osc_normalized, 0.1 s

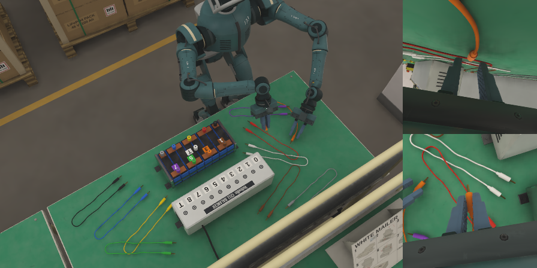R 575 -139 133, 44 -11 -89, -10 -99 7, 10. L 647 -9 28, 38 -72 -58, 88 47 0, 26. Base. Camera 1150 -761 1617, -42 21 -88, 53 85 -4

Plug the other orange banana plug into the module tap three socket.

[0.000, 0.000, 0.000, 0.000, 0.000, 0.000, 0.99, 0.004, -0.002, -0.020, 0.000, 0.000, 0.000, 0.54, 0.000, 0.000, 0.000]
